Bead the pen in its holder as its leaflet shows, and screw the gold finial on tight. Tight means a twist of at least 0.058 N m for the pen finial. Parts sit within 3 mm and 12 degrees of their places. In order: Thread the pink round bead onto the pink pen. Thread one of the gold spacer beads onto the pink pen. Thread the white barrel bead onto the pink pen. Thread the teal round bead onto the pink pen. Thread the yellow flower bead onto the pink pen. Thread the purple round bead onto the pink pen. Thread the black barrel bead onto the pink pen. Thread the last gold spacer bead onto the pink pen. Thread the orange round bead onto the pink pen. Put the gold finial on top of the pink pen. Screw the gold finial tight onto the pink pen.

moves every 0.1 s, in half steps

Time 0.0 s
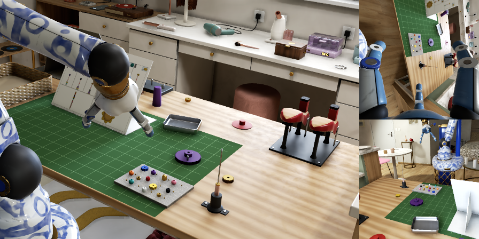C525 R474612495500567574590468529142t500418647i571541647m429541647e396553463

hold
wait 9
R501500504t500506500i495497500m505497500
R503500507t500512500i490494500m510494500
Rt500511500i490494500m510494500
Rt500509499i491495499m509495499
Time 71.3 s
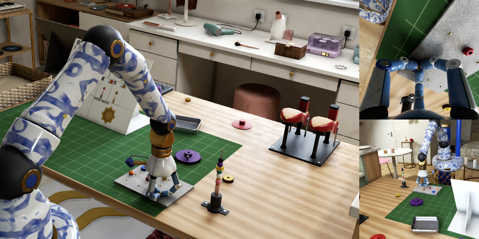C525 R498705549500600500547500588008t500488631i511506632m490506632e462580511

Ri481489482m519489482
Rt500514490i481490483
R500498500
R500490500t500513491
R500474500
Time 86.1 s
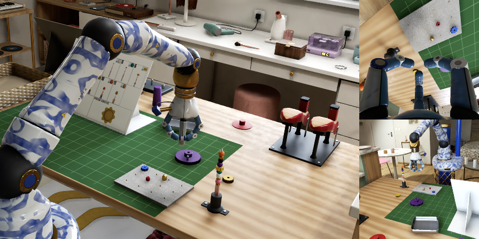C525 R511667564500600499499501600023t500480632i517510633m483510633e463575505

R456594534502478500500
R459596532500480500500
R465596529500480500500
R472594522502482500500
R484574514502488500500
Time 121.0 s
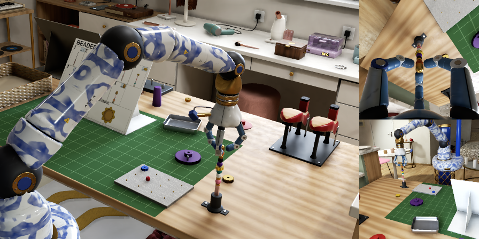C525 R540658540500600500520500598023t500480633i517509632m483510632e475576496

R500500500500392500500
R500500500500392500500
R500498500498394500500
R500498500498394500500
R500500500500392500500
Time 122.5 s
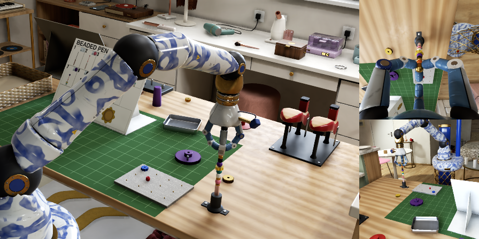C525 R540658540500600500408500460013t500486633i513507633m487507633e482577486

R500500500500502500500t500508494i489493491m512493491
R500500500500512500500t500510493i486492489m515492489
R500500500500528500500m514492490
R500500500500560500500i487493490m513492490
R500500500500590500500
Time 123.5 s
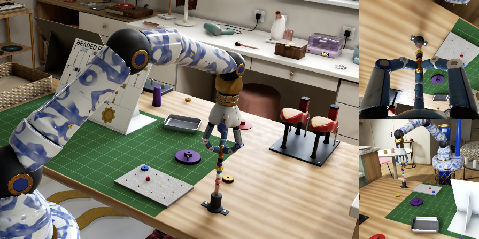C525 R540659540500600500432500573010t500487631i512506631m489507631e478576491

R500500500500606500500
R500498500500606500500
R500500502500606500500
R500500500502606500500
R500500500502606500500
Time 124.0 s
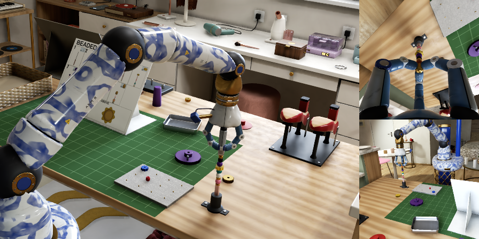C525 R540659540500600500524500597010t500487631i512506631m489507631e475576496

R500500500500606500500
R500500500500606500500
R500498500502606500500
R500498500502606500500
R500500500502606500500
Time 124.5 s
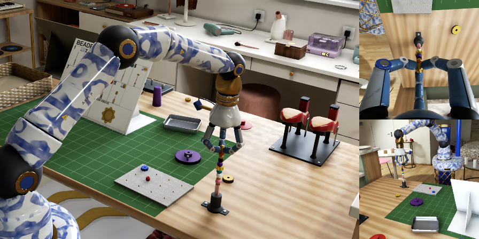C525 R540659540500600500595500532010t500487631i512506631m489507631e472577500

R500500500500606500500
R500500500500606500500
R500500500502606500500
R498500500502606500500
R500500500500606500500
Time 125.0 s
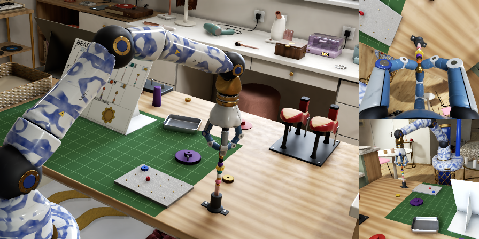C525 R540659540500600500578500438010t500487631i513505631m490508631e469578505

R500500500500606500500t500509495i485495490m511490491
R500500500502606500500e484512524
R500500500502608500500t500507496i486497492m508490493
R500500500500608500500t500505497i488499493m506491494
R500500500500606500500
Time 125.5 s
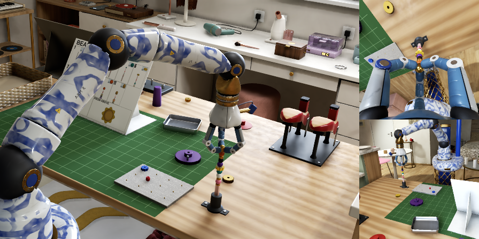C525 R540659540500600500489500401010t500487632i513505631m490508631e465582511

R500500500500598500500t500506496i487498492
R500500500500562500500i488499493m506490493
R500500500500522500500i488500494m505490494
R498500500500504500500t500507496i486499492m506488493
Rt500508495i485499491m507487492
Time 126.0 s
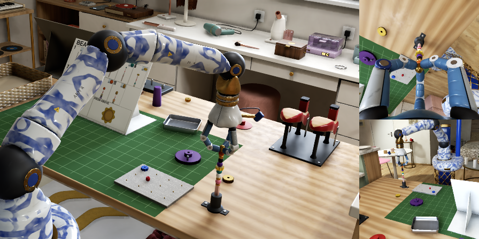C525 R540659540500600500446500416010t500487632i513504631m490509631e464583513

Rt500509494i484498490m509486490
R500500500t500507496i489497493m507491493
R500500500500504500500t500502499i496500498m502497498
Rt500499500i501500500m499500500
R500500500500506500500t500498500i501501500m498500500
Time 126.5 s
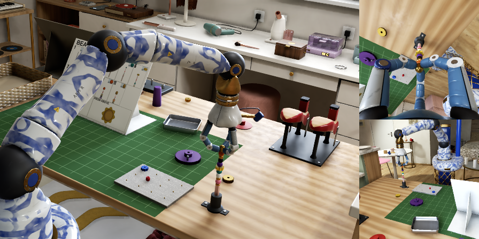C525 R540659540500600500444500417013t500485632i515503631m490510631e464583513

Rt500498500i501502500m498500500
R500500500500500500500t500498500i501502500m498501500
R500498500500498500500t500494500i505505500m494503500
R500496500500496500500t500489501i509508501m489505501
R500492500500496500500t500490501m489504501
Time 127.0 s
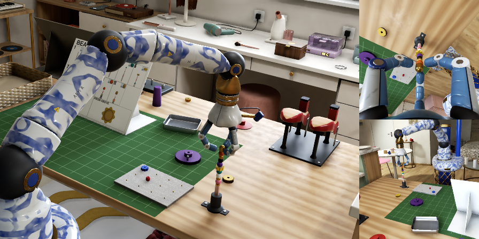C525 R540659540500600500445500417031t500476633i521510632m481513632e464583513

R500486500i505505501
R500478498503498496500
R498462498510500487500
R496448497516500478500
R491434495518500472500m500499500
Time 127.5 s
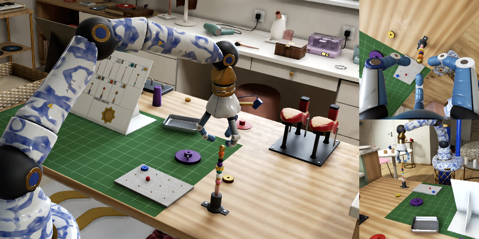C525 R540649540511599508446513417040t500472633i524514633m476515633e458576509

R487426490521500471500
R482426485523500471500
R478428482521500469500
R478438482521500469500
R480448485521500471500
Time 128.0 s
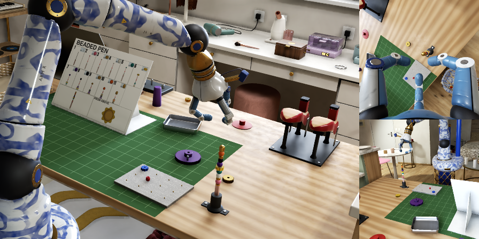C525 R535631537538588528455545423039t500472633i524514633m476514632e439557492

R486464488521500471500
R491480493520500475500
R495492495512500486500
R500496498
hold
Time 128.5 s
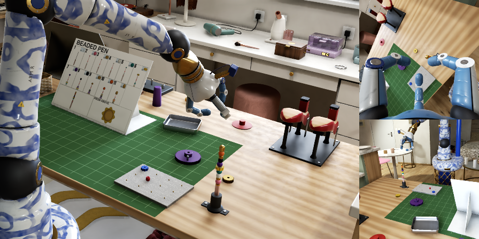C525 R534626535551578538462559429039t500472633i524514633m476514632e433551478

hold
hold
hold
hold
hold
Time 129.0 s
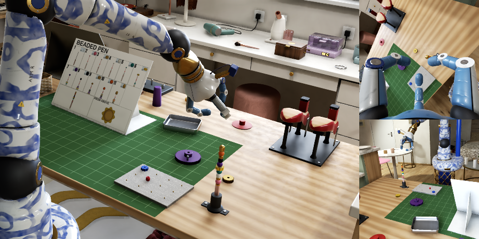C525 R534626535550578538462559429039t500472633i524514633m476514632e433551478

hold
hold
hold
hold
hold
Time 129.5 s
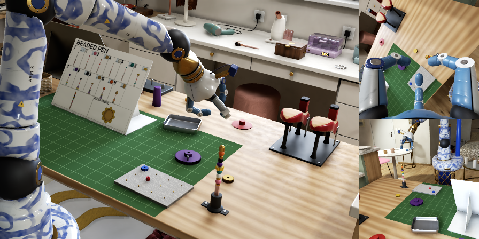C525 R534626535550578538462559429039t500472633i524514633m476514632e433551478

done
